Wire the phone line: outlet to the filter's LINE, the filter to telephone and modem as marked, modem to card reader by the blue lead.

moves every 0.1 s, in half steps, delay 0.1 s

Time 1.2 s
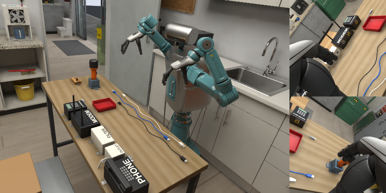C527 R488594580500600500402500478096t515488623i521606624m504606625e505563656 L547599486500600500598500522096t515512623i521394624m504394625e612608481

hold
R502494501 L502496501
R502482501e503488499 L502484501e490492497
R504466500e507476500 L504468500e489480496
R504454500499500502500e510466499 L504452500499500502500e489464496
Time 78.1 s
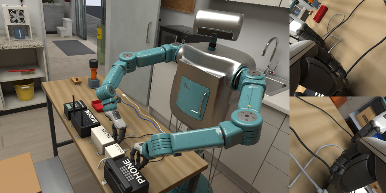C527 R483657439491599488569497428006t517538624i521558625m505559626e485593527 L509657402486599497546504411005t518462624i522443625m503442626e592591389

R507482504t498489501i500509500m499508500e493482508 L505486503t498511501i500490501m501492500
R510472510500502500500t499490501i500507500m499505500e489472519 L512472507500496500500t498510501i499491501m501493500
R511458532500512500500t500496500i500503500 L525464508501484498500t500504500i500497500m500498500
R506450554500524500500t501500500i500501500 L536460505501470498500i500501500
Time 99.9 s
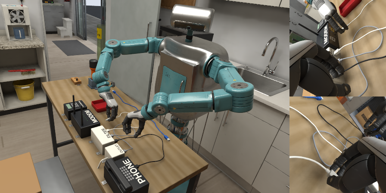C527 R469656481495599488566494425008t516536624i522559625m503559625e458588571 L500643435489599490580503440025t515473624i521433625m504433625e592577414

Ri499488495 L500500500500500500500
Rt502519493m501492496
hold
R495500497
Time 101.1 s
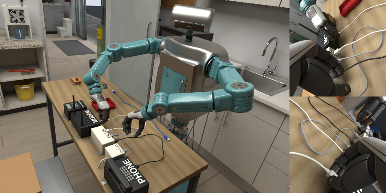C527 R460657474496599488565494424008t516536624i521559625m503558625e461591562 L501643435489599490580503440025t515473624i521433625m504433625e592577414

R492500493
R493500496
hold
hold
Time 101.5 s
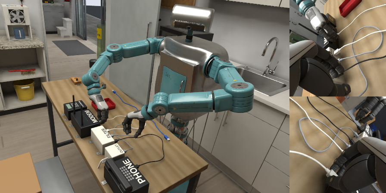C527 R459657473496599489565494425008t516536624i521559625m503558625e462592560 L501643435488599490580503440025t515473624i521433625m504433625e592577414

hold
Rt503533484i498479491m501488494
Rt504536481i498477489m501487493
R493498496t504537480i499475488m502486493
R485498494t504536481i502473487
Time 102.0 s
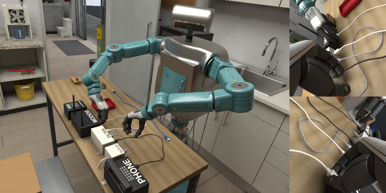C527 R459657473496599489566494425007t516537624i520560625m503558624e462592560 L501643435488599490580503440025t515473624i521433625m504433625e592577414

R481498493i498475488
R481498493m500485492
R484498495
R497500498
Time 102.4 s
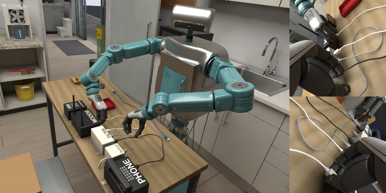C527 R457656472497599489566494425007t518537624i522559625m505559625e463593558 L501643436488599490580503440025t515473624i521433625m504433625e592577414

R502502501
hold
R500500500
hold
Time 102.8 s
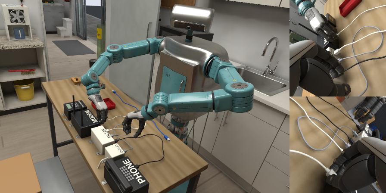C527 R458657472496599489565494425007t517537624i522559625m505559625e463593559 L501643435488599490580503440025t515473624i521433625m504433625e592577414

hold
Rt500520492i498487495m500492496
Rt500499500i500499500m500499500
Ri500501500m500501500
Rt500499500i501502500m500502500
Rt500499500i500502500m500502500
R502500501t500498500i500502500m500503500
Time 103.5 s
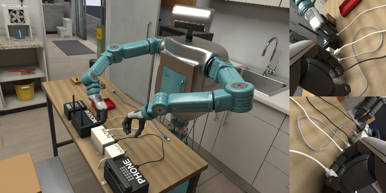C527 R458657472496599488565494424012t517534624i522562625m505561625e463593559 L501643435489599490580503440025t515473624i521433625m504433625e592577414

R511502504500494504500i500502500
R520504509499488509500m500501500
Rt500498500i500499500
R505500503
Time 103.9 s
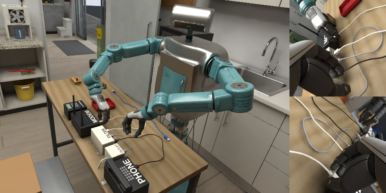C527 R460657474493599488569496428017t517532624i522564625m505563625e462592561 L501643435489599490580503440025t515473624i521433625m504433625e592577414

hold
Rt499499500i499500500
hold
Rt498504500i499495500m500495500
hold
Rt499505500i500495500
